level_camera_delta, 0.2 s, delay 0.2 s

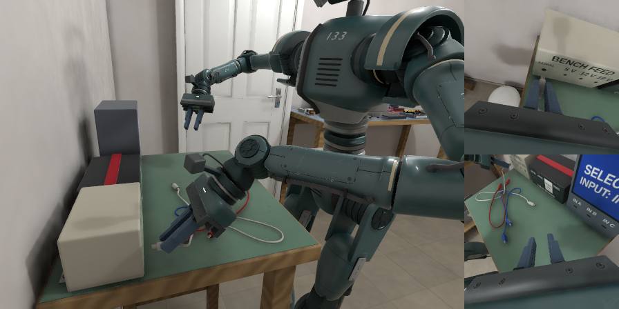R -129 206 853, -14 71 -69, -98 0 20, 24. L -95 291 363, -69 69 -22, -33 -3 95, 12. Base. Camera 1238, 2 33 94, 100 -5 0

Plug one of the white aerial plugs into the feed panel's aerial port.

R500500500 L497500497500500501488
